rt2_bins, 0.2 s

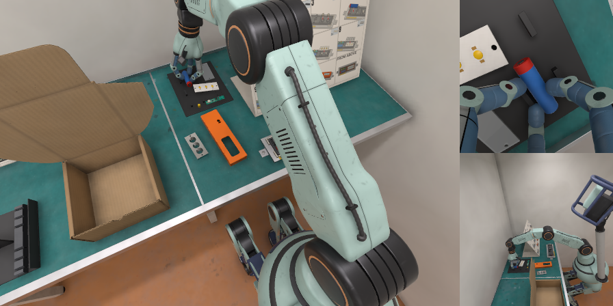R 645 77 21, 0 21 -98, 88 47 10, 24, tips 0 -20 146, 17 10 146, -18 10 146. Base. Head -25 63. Camera 64 184 547, 41 -19 -89, -42 -91 0

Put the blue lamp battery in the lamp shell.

0 128 128 128 128 128 128 239 128 126 129 131 129 129 126 130 129 128 128 128 128 128
